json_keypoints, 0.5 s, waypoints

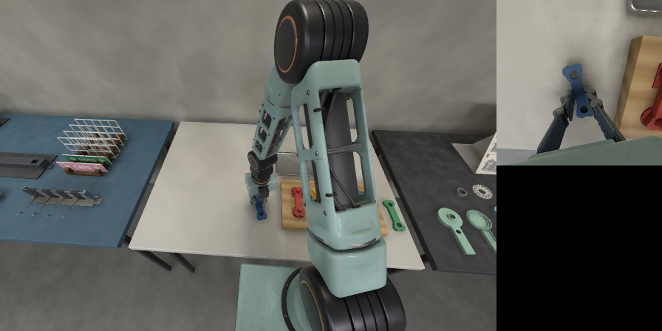R 372 127 24, 0 0 -100, 33 -95 0, 23. Base. Camera -5 140 750, 61 4 -79, 7 -100 0
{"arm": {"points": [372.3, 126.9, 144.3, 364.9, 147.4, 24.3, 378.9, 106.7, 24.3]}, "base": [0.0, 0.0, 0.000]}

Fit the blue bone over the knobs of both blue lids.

{"arm": {"points": [372.9, 93.9, 195.2, 366.6, 112.2, 75.2, 379.0, 76.1, 75.1]}, "base": [-0.3, 0.3, 0.000]}
